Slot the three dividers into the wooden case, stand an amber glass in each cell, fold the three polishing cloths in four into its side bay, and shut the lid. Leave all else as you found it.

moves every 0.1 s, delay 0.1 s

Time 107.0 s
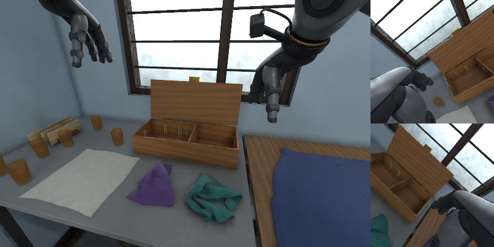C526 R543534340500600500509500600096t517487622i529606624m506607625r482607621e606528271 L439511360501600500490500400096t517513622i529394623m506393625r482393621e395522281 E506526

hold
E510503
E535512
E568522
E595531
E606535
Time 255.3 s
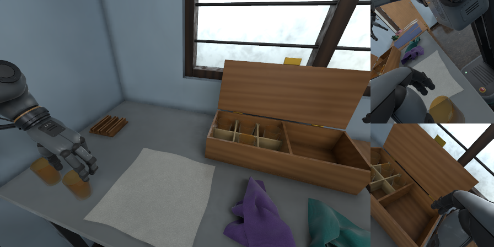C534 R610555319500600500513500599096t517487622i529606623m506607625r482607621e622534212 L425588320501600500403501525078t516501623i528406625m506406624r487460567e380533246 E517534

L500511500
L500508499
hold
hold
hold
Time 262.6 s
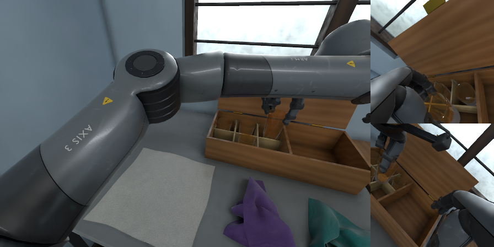C534 R610555319500600500513500599096t517487622i529606623m506607625r482607621e622534212 L568564352500600499532499405047t516486624i526421625m506424625r487458557e486527309 E517534

hold
L499499500
L500499500500500500500
hold
hold
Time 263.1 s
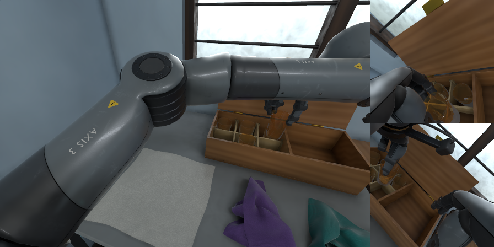C534 R610555319500600500513500599096t517487622i529606623m506607625r482607621e622534212 L569564352500600500532500405047t516486624i526421625m506424625r487458557e487528309 E517534

L499507499
L499515499e498503503
L499521499e498505504
L500521499e498507504
L499523498e498508505
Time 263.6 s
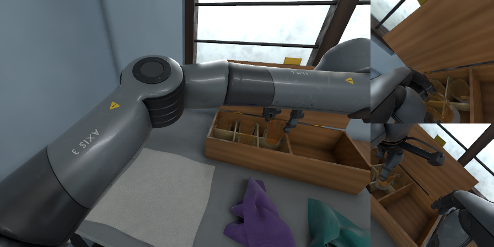C534 R610555319500600500513500599096t517487622i529606623m506607625r482607621e622534212 L568573352500600500532500405047t516486624i526421625m506424625r487458557e486530311 E517534

L499523499
L499522500
L500520499
L500517499
L500514500
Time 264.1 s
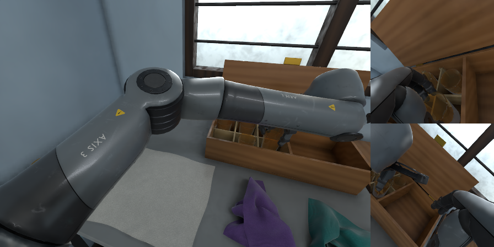C534 R610555319500600500513500599096t517487622i529606623m506607625r482607621e622534212 L568585351500600500532500405047t516486624i526421625m506424625r487458557e485535313 E517534

L500511500
L500508499
L500505499
L500504500
L499503500
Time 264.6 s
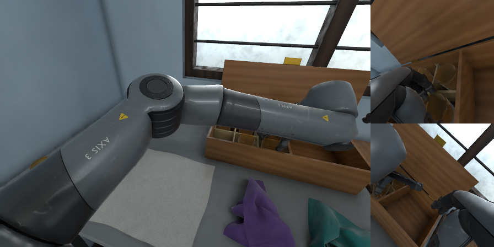C534 R610555319500600500513500599096t517487622i529606623m506607625r482607621e622534212 L568589351500600500532500405047t516486624i526421625m506424625r487458557e485537314 E517534

L499502500
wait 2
Lt501491499i500505499m500504499
Lt501500500i500501500m500501500
Lt500501500i500499500m500499500
Lt500501500i500498500m500498500
Lt500501500i500497500m500497500
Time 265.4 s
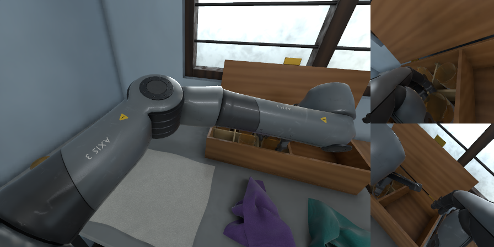C534 R610555319500600500513500599096t517487622i529606623m506607625r482607621e622534212 L568590352500600500532500405050t516488624i527420625m506423625r487458557e485537314 E517534

Lt500502500i500497500m500497500
Lt500503500m500497500
L500500500t500501500m500497500r500501501
Lr500501505
Lt501499500r500502506
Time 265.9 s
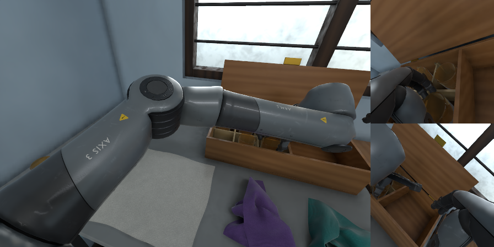C534 R610555319500600500513500599096t517487622i529606623m506607625r482607621e622534212 L568590352500600500532500405056t516490624i527417625m506418625r487459559e485537314 E517534

Lr500501506
Lr500500505
hold
Lr500500502
hold
L500499500
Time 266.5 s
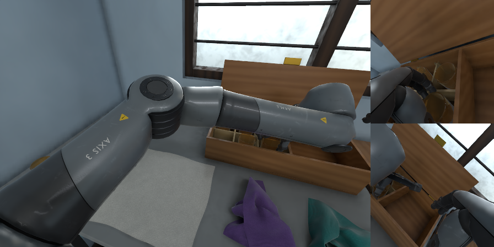C534 R610555319500600500513500599096t517487622i529606623m506607625r482607621e622534212 L568590351500600500532500405056t517490624i527417625m506418625r487460566e485537314 E517534

L500497500
L500494499
L500491500
L499489500
L499487500
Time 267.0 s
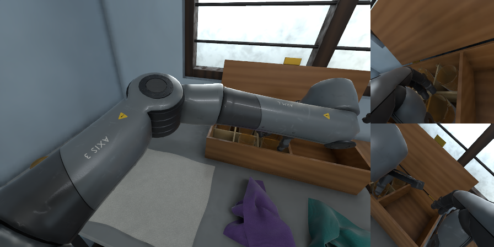C534 R610555319500600500513500599096t517487622i529606623m506607625r482607621e622534212 L568586351500600500532500405056t517490624i527417625m506418625r487460566e485536313 E517534

L496485500e497490499
L492484501500501500500
L485484502500504500500t500502500i500497500m500497500
L478485503499509500500
L471486504499512500500t500505500i500495500m500495500
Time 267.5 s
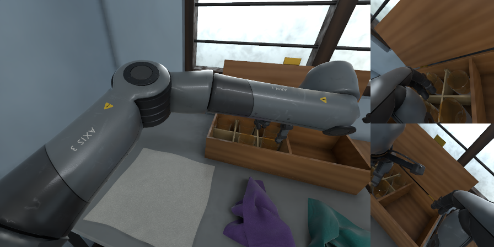C534 R610555319500600500513500599096t517487622i529606623m506607625r482607621e622534212 L562578352500600500525500403059t517491624i527415625m506415625r487460566e476531316 E517534

L467487505500512500500m500496500
L469488504500511500500t500505500i500496500m500495500
L473489503499510501500i500497500e465493504
L477491503499508501500t500503500i500497500m500497500e470493501
L481492503500506500500t500502500
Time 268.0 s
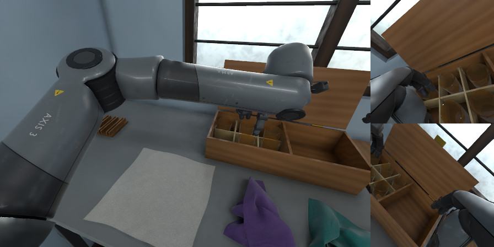C534 R610555319500600500513500599096t517487622i529606623m506607625r482607621e622534212 L546571354500600500505500400070t517496624i528410625m506410625r487460566e456527320 E517534

L487495502500504500500
L494498501
hold
hold
hold
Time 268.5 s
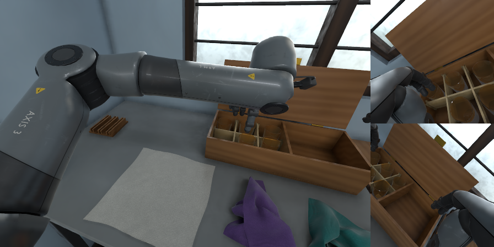C534 R610555319500600500513500599096t517487622i529606623m506607625r482607621e622534212 L543570355500600500502500400072t517498624i528409625m506409625r487460566e451527320 E517534

B499500500
B491500500
B476500500
B461500500
B452500500
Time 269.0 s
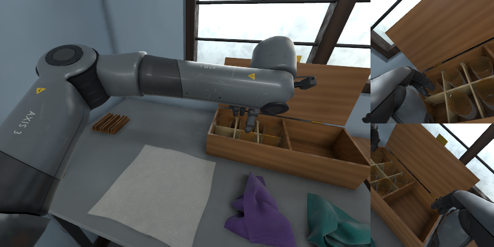C535 R610555318500600499513501599096t517487622i529606623m506607625r482607621e621534210 L543570355500600499502499400072t517498624i528409625m506409625r487460566e451526318 E517534

B449500500
B453500501
B464500501
B479500501
hold
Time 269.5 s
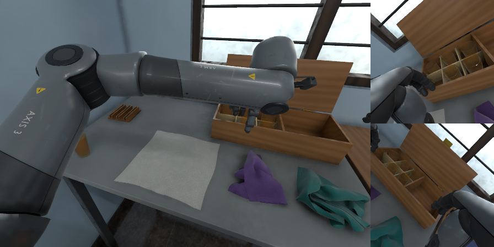C534 R610554319500600501513499599096t517487622i529606623m506607625r482607621e622534213 L543569355500600500502500400072t517498624i528409625m506409625r487460566e452527321 E517534

hold
hold
hold
hold
hold
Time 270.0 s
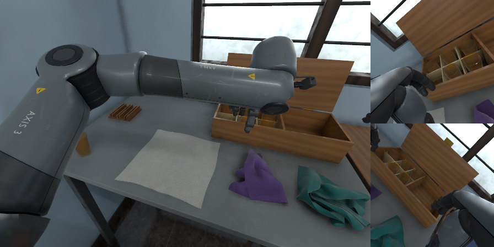C534 R610555319500600500513500599096t517487622i529606623m506607625r482607621e622534212 L543570355500600500502500400072t517498624i528409625m506409625r487460566e451527320 E517534

hold
hold
hold
hold
L486499500500501500500
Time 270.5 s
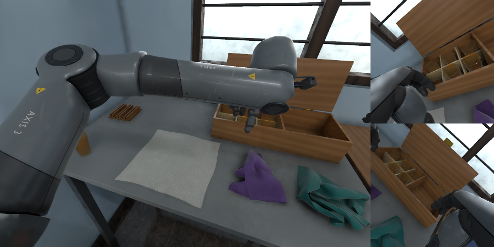C534 R610555319500600500513500599096t517487622i529606623m506607625r482607621e622534212 L543570355500600500502500400072t517498624i528409625m506409625r487460566e451527320 E517534

L472499502500503500500t500501500i500499500m500499500
L463499503500504500500
L459499502500505500500
L456498502499505500500e454500490
L454498502499505500500t500501500m500499500e453500485
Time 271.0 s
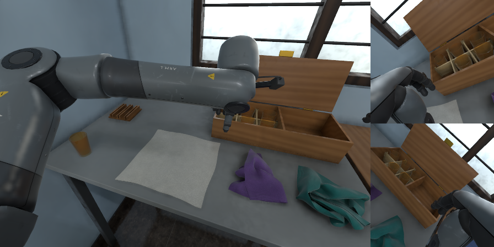C534 R610555319500600500513500599096t517487622i529606623m506607625r482607621e622534212 L523569356500600500494500400074t516498624i528408625m506408625r487460566e430527317 E517534

L453499502499505500500e453502482
L452498502500505500500i500499500
L453498503500505500500
L454498503499505501500
L453498502499505501500
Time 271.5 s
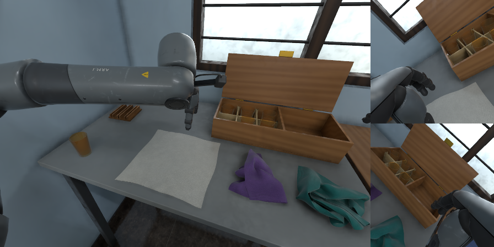C534 R610555319500600500513500599096t517487622i529606623m506607625r482607621e622534212 L497568358500600500484500401076t516499624i528407625m506407625r487460566e405530305 E517534

L453498502500505500500t500501500i500499500m500499500
L453499502500505500500
L453499503500505500500m500499500
L455499503500505500500
L455500502499504500500
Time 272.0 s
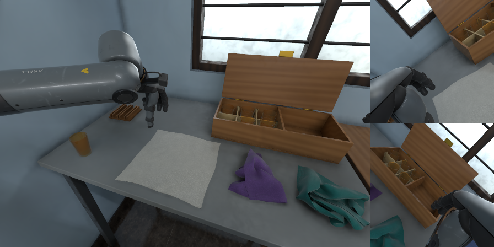C534 R610555319500600500513500599096t517487622i529606623m506607625r482607621e622534212 L471568359500600501474501403077t516500624i528407625m506406625r487460566e388531284 E517534

L456503502499504500500
L457504502500503500500
L458506501500503500500
L459507501500503500500
L459507501500503501500e494505476
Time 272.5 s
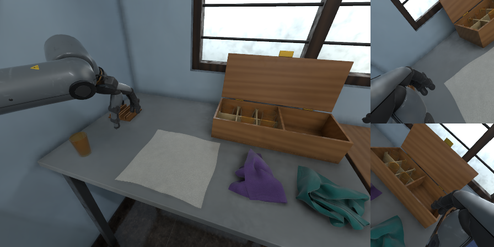C534 R610555319500600500513500599096t517487622i529606623m506607625r482607621e622534212 L447570360501600500468501405078t516500624i528407625m506406625r487460566e382532266 E517534

L459507501500503501500
L459507501500502500500
L458508501500502500500
L459507501500503500500
L459507501499503500500
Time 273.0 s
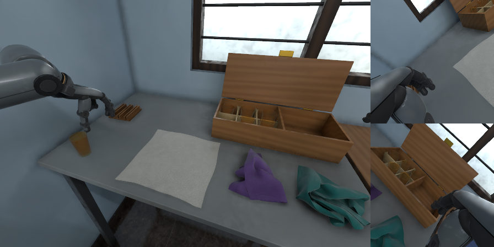C534 R610555319500600500513500599096t517487622i529606623m506607625r482607621e622534212 L424574360500600501463501407078t516500624i528407625m506406625r487460566e380533255 E517534

L462509501499503500500
L465511501500503501500
L472514501
L479517501500501500500e499503498
L487520500500501500500e499504499
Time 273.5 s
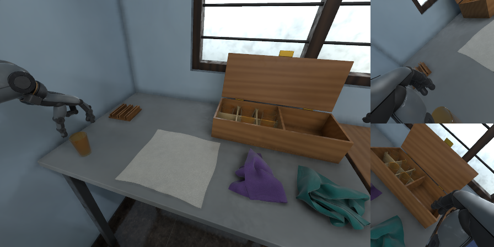C534 R610555319500600500513500599096t517487622i529606623m506607625r482607621e622534212 L407581361500600500459500409078t516500624i528407625m506406625r487460566e380534252 E517534

L494520500
L497518499
L500514500
L501511500
L500508500
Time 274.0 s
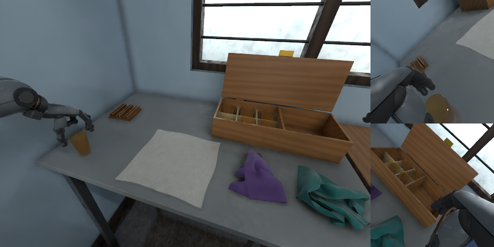C534 R610555319500600500513500599096t517487622i529606623m506607625r482607621e622534212 L405590361500600500458500409078t516500624i528407625m506406625r487460566e380534252 E517534

L500504500
hold
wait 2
Lt501496500i500504500m500505500
hold
Lt500496500m500505500
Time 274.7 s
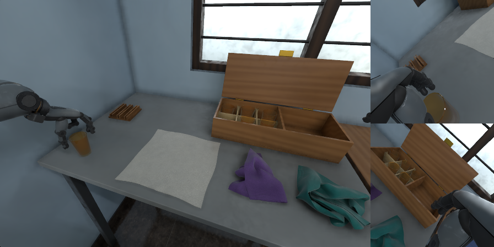C534 R610555319500600500513500599096t517487622i529606623m506607625r482607621e622534212 L405591361500600500458500409074t517499624i528409625m506409625r487460566e380534252 E517534

Lt500496500i500504500m500505500
Lt500496500m500505500
Lt500496500i500504500m500505500
Lt500496500i500504500m500505500
Lt500496500i500504500m500505500
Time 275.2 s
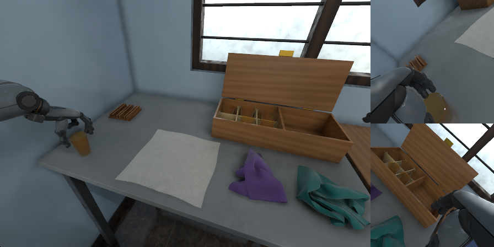C534 R610555319500600500513500599096t517487622i529606623m506607625r482607621e622534212 L405591361500600500458500409061t517493624i527414625m506416625r487460566e380534252 E517534

Lt500496500i500504500m500505500
Lt500496500i500504500m500505500
Lt500496500i500504500m500505500
Lt500496500i500505500m500501500
Lt500501500i500505500
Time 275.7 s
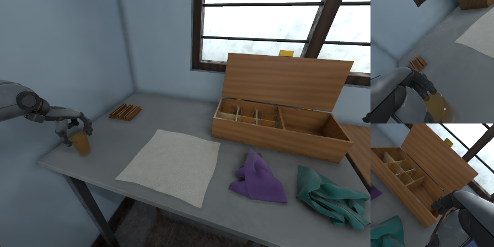C534 R610555319500600500513500599096t517487622i529606623m506607625r482607621e622534212 L405591361500600500458500409051t517489624i527420625m506422625r487460566e380534252 E517534

Li499506500
Lt500497500i500501500m500502500
Lt500489499i500503499m500505499r500500499
Lt501483498i500505499m500507498r500500497
Lt501482498i499507499m500508498
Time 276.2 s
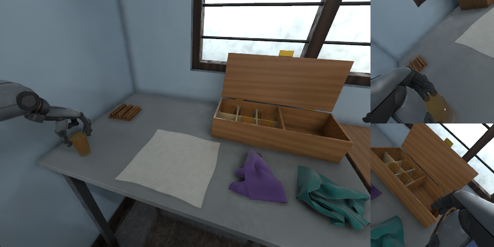C534 R610555319500600500513500599096t517487622i529606623m506607625r482607621e622534212 L405591361500600500458500409048t517487624i526423625m506423625r487460565e380534252 E517534

Lt501483498i499509499m500509498r500500497
Lm500510498r500500497
hold
Lm500509498r500500497
hold
L500496500r500499497
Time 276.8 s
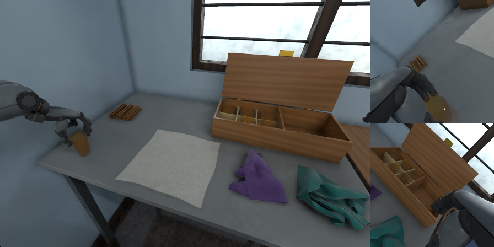C534 R610555319500600500513500599096t517487622i529606623m506607625r482607621e622534212 L405591361500600500458500409047t517487624i526424625m506423625r487460560e380534252 E517534

L500491500
L500484500
L500478500t502483498r500499498
L500472500
L500466500
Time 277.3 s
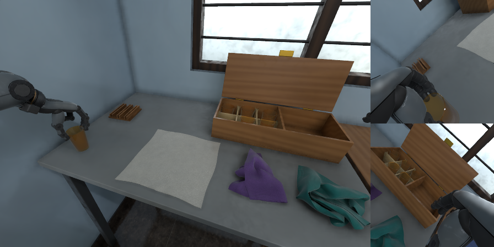C534 R610555319500600500513500599096t517487622i529606623m506607625r482607621e622534212 L405582361500600500458500409047t517487624i526424625m506423625r487458557e380534251 E517534

L503464501
L509466503
L517472505500501500500
L528480508500504500500
L537487510500506500500
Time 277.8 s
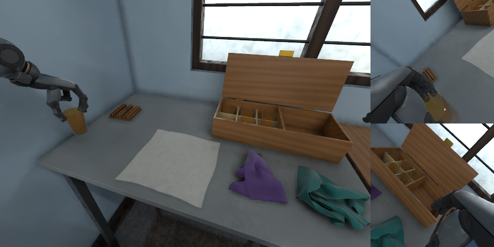C534 R610555319500600500513500599096t517487622i529606623m506607625r482607621e622534212 L412565363500600500456500410047t517487624i526424625m506423625r487458556e380533256 E517534

L543493512500506500500
L546496512500505500500
L547497513500505500500
L547497513500506500500
L547496513500506500500
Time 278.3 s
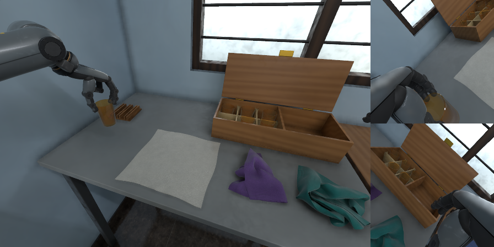C534 R610555319500600500513500599096t517487622i529606623m506607625r482607621e622534212 L438563370500600500446500416047t517487624i526424625m506423625r487458556e383532272 E517534

L546497512500505500500
L546496512501505500500e515495531
L547497513501506499500
L547496513501506499500
L546499513500506500500
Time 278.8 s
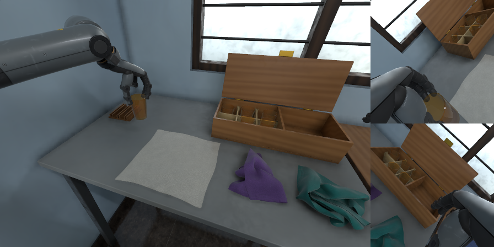C534 R610555319500600500513500599096t517487622i529606623m506607625r482607621e622534212 L464561377500600500438500422047t517487624i526424625m506423625r487458556e392530290 E517534

L545499514500505500500
L546499514501505500500
L547498514501506500500
L546499514500506500500e533497527
L546499515500505499500e535496524
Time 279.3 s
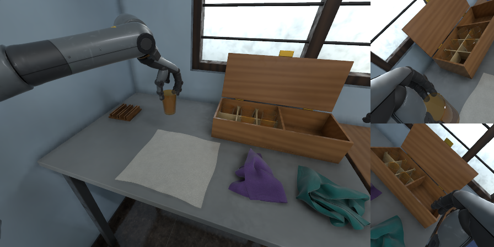C534 R610555319500600500513500599096t517487622i529606623m506607625r482607621e622534212 L489561385499600499429499429047t517487624i526424625m506423625r487458556e408529307 E517534

L546499515501505499500
L545499514501506500500
L546499514501506500500
L546499514501505500500
L545499513501505500500
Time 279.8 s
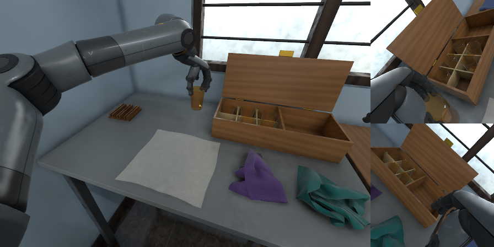C534 R610555319500600500513500599096t517487622i529606623m506607625r482607621e622534212 L515561393500600499422499437047t517487624i526424625m506423625r487458556e431530319 E517534

L543500510501505499500
L539502506501505499500e539502505
L535503502501505500500e535500501
L530504498501504500500
L525505495501503500500
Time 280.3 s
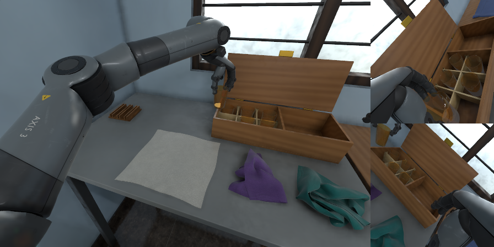C534 R610555319500600500513500599096t517487622i529606623m506607625r482607621e622534212 L536562396500600500417500445047t517487624i526424625m506423625r487458556e453532322 E517534

L520505495
L515504496500501499500
L510502497500501499500
L505500498
L501499500
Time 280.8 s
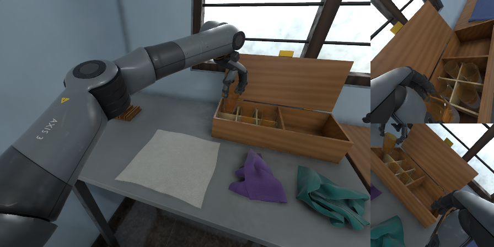C534 R610555319500600500513500599096t517487622i529606623m506607625r482607621e622534212 L544564394500600500415500447047t517487624i526424625m506423625r487458556e458533322 E517534

hold
hold
L499507499
L499515499
L499520500
L500522501
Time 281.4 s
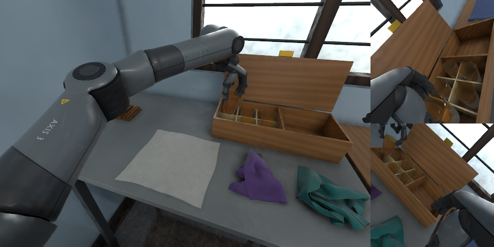C534 R610555319500600500513500599096t517487622i529606623m506607625r482607621e622534212 L543569394500600500416500446047t517487624i526424625m506423625r487458556e456535323 E517534

L500524500
L500524499e495506502
L500521499t500483498r500499500
L499519500
L500518500
